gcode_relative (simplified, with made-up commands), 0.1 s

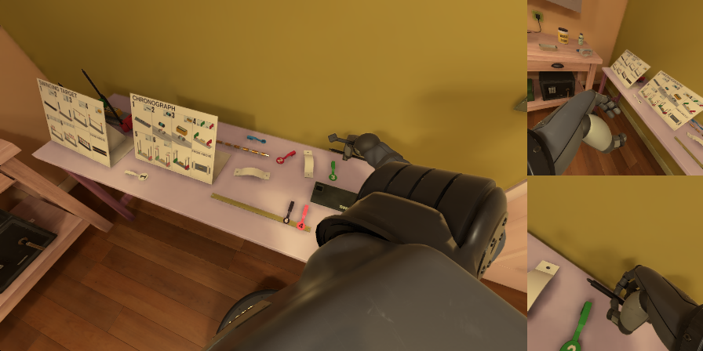R 329 -671 54, 8 -5 -100, 52 -85 9, 0, tips 18 35 106, 19 56 108, 6 45 63, -10 43 56, -22 42 51. L 428 331 277, 20 -79 -58, -97 -25 1, 38, tips 15 -20 124, 24 -73 126, 6 -73 125, -10 -40 66, -21 -39 59. Base. Head -40 54. Camera 106 -47 709, 44 -37 -81, -64 -76 0

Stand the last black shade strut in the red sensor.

T1 G91 G1 X3.2 Y8.8 Z16.4 A-0.9 B-3.0 C2.1 S0.0
T2 G91 G1 X0.0 Y0.0 Z0.0 A0.0 B0.0 C0.0 S37.9
